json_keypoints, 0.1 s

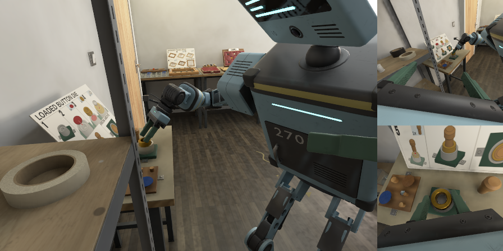R 396 -492 81, 66 -13 -74, -20 -98 0, 52. L 406 145 314, 20 -97 -17, -90 -12 -42, 110. Base. Camera 682 225 449, -53 -75 -40, -80 59 -5
{"right": {"points": [316.4, -476.4, 169.5, 403.0, -456.8, 81.1, 388.8, -527.6, 81.0]}, "left": {"points": [381.9, 260.8, 333.6, 347.8, 137.3, 286.7, 464.9, 152.7, 341.0]}, "base": [0.0, 0.0, 0.000]}

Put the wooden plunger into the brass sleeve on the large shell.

{"right": {"points": [313.5, -476.6, 179.5, 400.2, -457.0, 91.1, 385.9, -527.8, 91.0]}, "base": [0.0, 0.1, 0.000]}
